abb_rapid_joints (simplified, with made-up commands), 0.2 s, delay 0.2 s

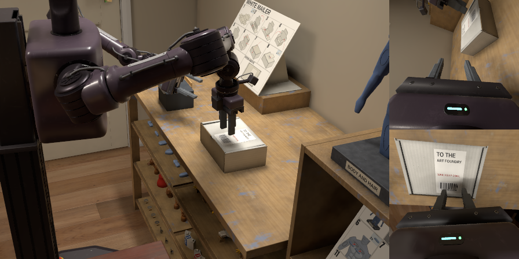R joints 113 16 -111 92 -72 19 152, 501 -30 119, 6 2 -100, 25 -97 -1, 36. L joints 76 99 -110 127 10 19 -9, 467 225 147, 67 -72 -20, -31 -3 -95, 50. Torso joints 613. Base. Camera 62 -1281 829, 23 85 -48, 97 -25 1
T_ROB_R: MoveAbsJ [113.2,15.5,-111.2,92.4,-72.0,18.5,152.1], v10, fine, tool0;
T_ROB_R: g_MoveTo 35.6;
T_ROB_L: MoveAbsJ [76.1,98.9,-110.0,126.9,10.4,18.6,-9.2], v10, fine, tool0;
T_ROB_L: g_MoveTo 50.2;
Set_torso [613.3];
Set_base [0.0,0.0,0.0];

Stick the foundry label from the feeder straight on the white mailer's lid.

T_ROB_R: MoveAbsJ [120.6,35.5,-110.5,106.4,-66.8,9.8,136.9], v400, fine, tool0;
T_ROB_R: g_MoveTo 59.7;
T_ROB_L: MoveAbsJ [76.1,98.9,-110.0,126.8,10.4,18.6,-9.2], v10, fine, tool0;
Set_base [0.0,-0.1,0.0];
